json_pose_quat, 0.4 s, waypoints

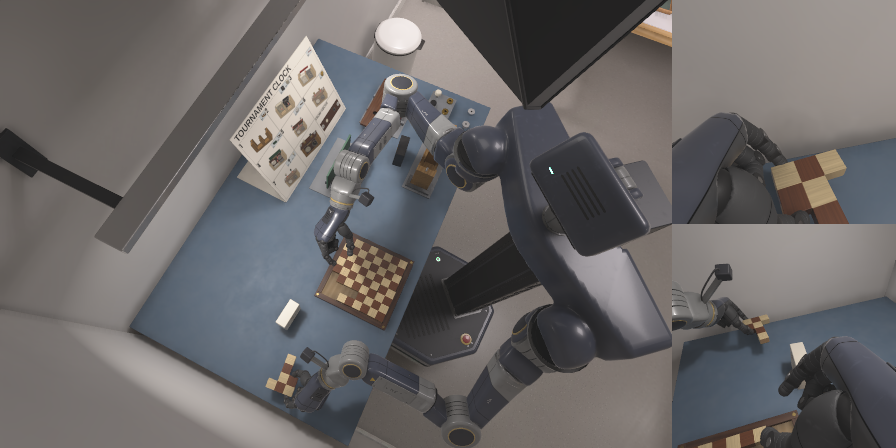R 433 -103 212, -19 62 -76, 95 30 0, 20, tips 15 23 124, 15 71 126, 6 43 74, -10 40 66, -21 39 60. L 637 173 64, 46 -31 -84, -56 -83 0, 28, tips 15 -17 124, 14 -75 125, 6 -45 63, -10 -42 56, -22 -42 51. Base. Camera 538 155 1208, -11 -33 -94, -97 24 2
{"right": {"position": [0.433, -0.103, 0.212], "rotation": [0.278, -0.555, -0.757, -0.204], "gripper": 0.020, "thumb": [0.015, 0.023, 0.124], "index": [0.015, 0.071, 0.126], "middle": [0.006, 0.043, 0.074], "ring": [-0.010, 0.040, 0.066], "little": [-0.021, 0.039, 0.060]}, "left": {"position": [0.637, 0.173, 0.064], "rotation": [0.083, 0.915, -0.282, 0.275], "gripper": 0.028, "thumb": [0.015, -0.017, 0.124], "index": [0.014, -0.075, 0.125], "middle": [0.006, -0.045, 0.063], "ring": [-0.010, -0.042, 0.056], "little": [-0.022, -0.042, 0.051]}, "base": [0.000, 0.000, 0.000]}

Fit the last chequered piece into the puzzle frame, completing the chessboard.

{"right": {"thumb": [0.016, 0.023, 0.124], "index": [0.015, 0.072, 0.125], "middle": [0.006, 0.044, 0.075], "ring": [-0.010, 0.040, 0.065]}, "left": {"position": [0.577, 0.126, 0.079], "rotation": [0.146, 0.830, -0.475, 0.252], "gripper": 0.013, "thumb": [0.016, -0.038, 0.120], "index": [0.017, -0.055, 0.121], "middle": [0.007, -0.045, 0.062]}}
